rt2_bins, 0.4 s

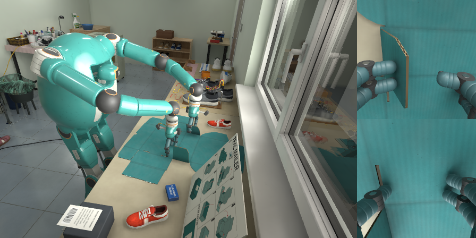R 527 -67 779, 1 1 -100, 0 100 1, 69, tips 0 -42 145, 12 46 146, -12 42 146. L 593 90 818, 1 -13 -99, 1 -99 13, 46, tips 0 32 129, 12 -31 131, -12 -31 130. Base. Camera 800 -933 1476, -23 84 -49, 95 30 6

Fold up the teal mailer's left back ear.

0 129 129 145 128 128 128 112 128 128 128 128 128 128 128 128 128 124 168 129 156 127 128 218 128 117 128 128 140 128 128 140 128 128 128 128
